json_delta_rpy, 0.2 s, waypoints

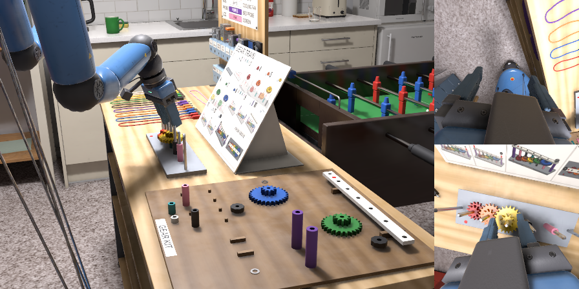R 466 39 95, 34 2 -94, 6 -100 0, 41. L 349 538 154, 0 0 -100, 60 -80 0, 94. Base. Camera -214 -1207 524, 52 78 -34, 83 -56 -3

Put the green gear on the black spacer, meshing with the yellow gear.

{"right": {"position": {"x": 5.2, "y": -30.4, "z": 35.9}, "rotation": {"roll": -0.3, "pitch": 0.1, "yaw": -0.3}, "grip": 0.48}, "left": {"position": {"x": 0.0, "y": -0.3, "z": -0.3}, "rotation": {"roll": 0.4, "pitch": 0.4, "yaw": -0.5}}, "base": {"forward": 0.1, "left": 0.5, "turn_left": 0.0}}
